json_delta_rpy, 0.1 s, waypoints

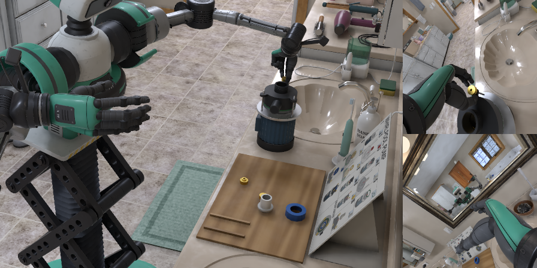R 427 -334 585, 31 95 -4, 95 -31 6, 96, tips 15 -12 123, 21 106 124, 4 106 125, -13 107 122, -28 104 102. L 391 638 230, 0 1 -100, 57 -82 -1, 30, tips 15 -25 124, 24 -70 125, 6 -70 125, -10 -40 66, -21 -39 60. Base. Camera 1015 -1106 1077, -41 75 -51, 87 50 4

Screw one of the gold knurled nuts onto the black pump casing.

{"right": {"position": {"x": -1.1, "y": -0.2, "z": 0.3}, "rotation": {"roll": -0.1, "pitch": 0.0, "yaw": 0.3}}, "left": {"position": {"x": -1.3, "y": -0.1, "z": -0.1}, "rotation": {"roll": -0.1, "pitch": 0.5, "yaw": 0.6}, "thumb": {"thumb_x": 0.4, "thumb_y": -0.4, "thumb_z": 0.0}, "index": {"index_x": 0.0, "index_y": 0.5, "index_z": -0.1}, "middle": {"middle_x": 0.0, "middle_y": -0.1, "middle_z": 0.0}, "ring": {"ring_x": 0.0, "ring_y": 0.5, "ring_z": -0.6}, "little": {"little_x": 0.3, "little_y": 0.2, "little_z": 0.0}}}
